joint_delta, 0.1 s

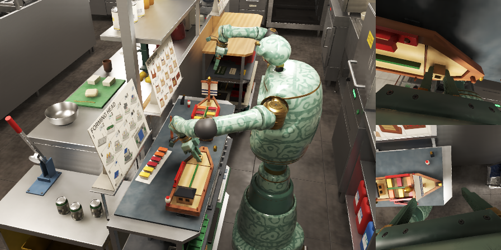R joints 146 77 -126 113 132 -104 55, 428 -400 1178, 25 4 -97, 18 -98 0, 110. L joints 101 40 -122 95 146 -97 75, 378 237 959, -50 0 -87, 1 -100 0, 24. Torso joints 383. Base. Camera 67 1542 2081, 22 -79 -57, -97 -26 -2

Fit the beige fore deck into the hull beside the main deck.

L500500500500500500500515 B500500500
